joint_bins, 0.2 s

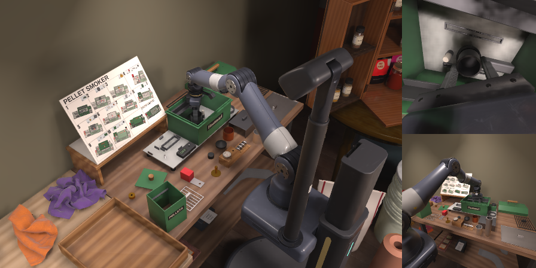R joints 10 64 44 0 72 133, 678 -106 89, 0 0 -100, -61 80 -1, 55. Torso joints 507. Base. Camera -396 919 1278, 53 -52 -66, -71 -71 -1

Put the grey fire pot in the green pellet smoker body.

128 129 129 128 125 128 105 128 128 128 128
